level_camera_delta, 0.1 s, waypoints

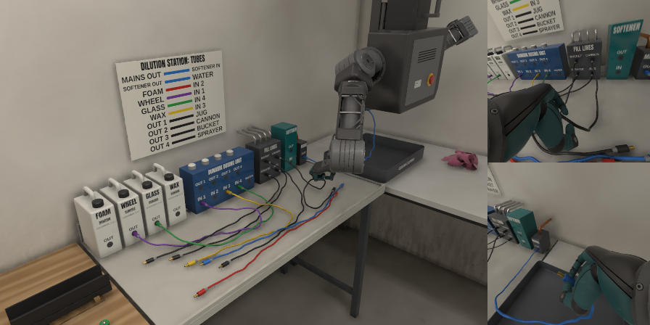R 639 514 1856, -15 89 -44, -74 20 64, 1, tips 20 36 106, 19 59 108, 6 46 63, -10 44 56. L 320 688 1405, 9 92 38, 96 2 -27, 10, tips 17 -29 107, 17 -65 108, 7 -44 74, -10 -40 66. Base. Camera 789, -1 39 92, 100 3 0

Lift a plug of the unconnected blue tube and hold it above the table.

R500500500500501500499t500509496i501491495m500500500r500500499 L529528506499514499501t500501500i500500500m500501500r500500500 B500500500
